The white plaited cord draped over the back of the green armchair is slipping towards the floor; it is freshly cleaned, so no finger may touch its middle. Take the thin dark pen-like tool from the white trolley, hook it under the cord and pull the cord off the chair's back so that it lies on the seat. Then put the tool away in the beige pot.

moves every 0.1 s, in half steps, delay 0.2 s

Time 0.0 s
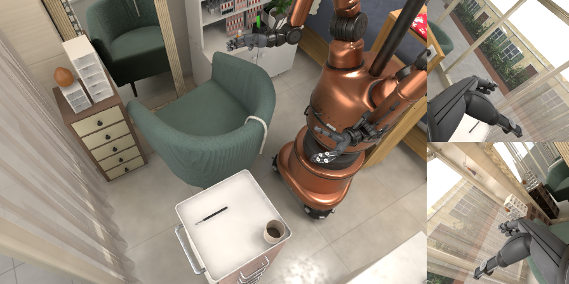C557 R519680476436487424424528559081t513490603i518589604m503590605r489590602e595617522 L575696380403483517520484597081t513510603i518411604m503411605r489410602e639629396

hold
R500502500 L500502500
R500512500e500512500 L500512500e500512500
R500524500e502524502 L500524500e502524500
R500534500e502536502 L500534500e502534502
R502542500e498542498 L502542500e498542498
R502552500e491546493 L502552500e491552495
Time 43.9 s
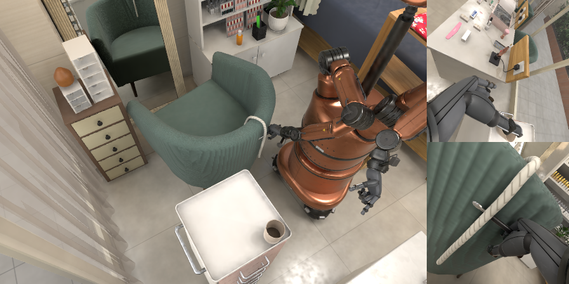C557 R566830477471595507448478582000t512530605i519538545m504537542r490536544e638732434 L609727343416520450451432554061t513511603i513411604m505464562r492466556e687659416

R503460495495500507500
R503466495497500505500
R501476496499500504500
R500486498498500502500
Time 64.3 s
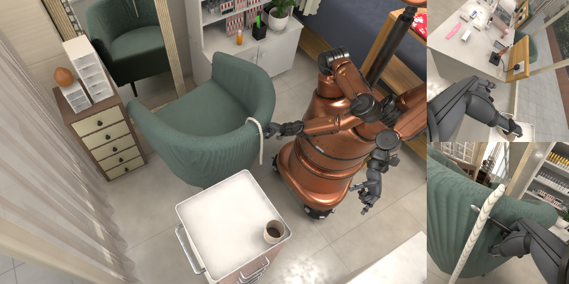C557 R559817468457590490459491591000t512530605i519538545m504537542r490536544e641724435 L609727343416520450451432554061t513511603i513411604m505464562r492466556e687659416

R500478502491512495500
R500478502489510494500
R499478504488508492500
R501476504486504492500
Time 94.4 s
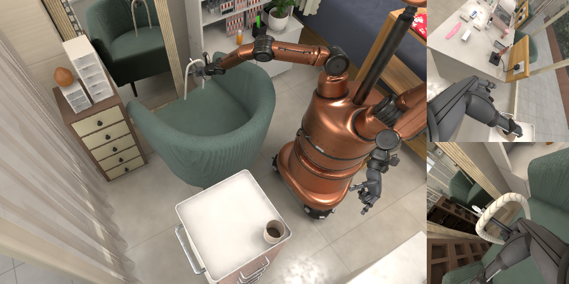C557 R460803569404526493513569572050t514475596i519538545m504537542r490536543e551725523 L608727343416520450451432554061t513511603i513411604m505464562r492466556e686659416

R493528507498506502500
R495524507500506502500
R497522505500506502500
R496516503
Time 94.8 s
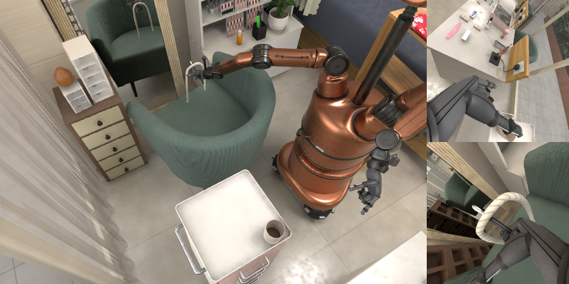C557 R458811571403524499517570569050t514475596i519538545m504537542r490536543e550737521 L608727343416520450451432554061t513511603i513411604m505464562r492466556e686659416

R498510502500504500500
R500506502
hold
hold
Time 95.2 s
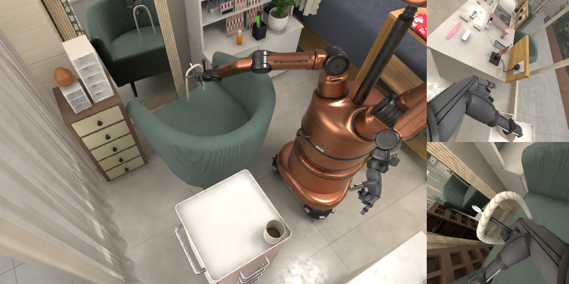C557 R457815572403523502519570569050t514475596i519538545m504537542r490536543e551742520 L608727343416520450451432554061t513511603i513411604m505464562r492466556e686659416

R500498500
hold
hold
hold
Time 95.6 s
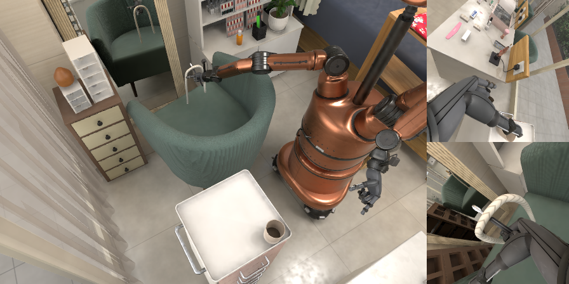C557 R457815572403523502518570569050t514475596i519538545m504537542r490536543e551742520 L608727343416520450451432554061t513511603i513411604m505464562r492466556e687659416

hold
hold
hold
hold
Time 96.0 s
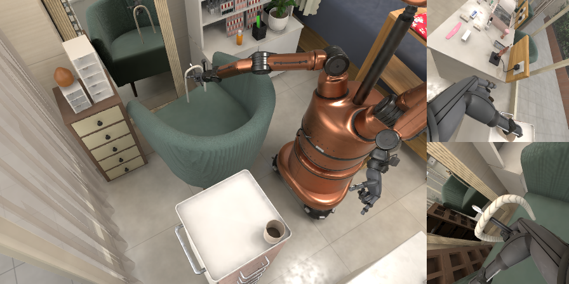C557 R457815572403523502518570569050t514475596i519538545m504537542r490536543e551742520 L608727343416520450451432554061t513511603i513411604m505464562r492466556e687659416

hold
hold
hold
hold
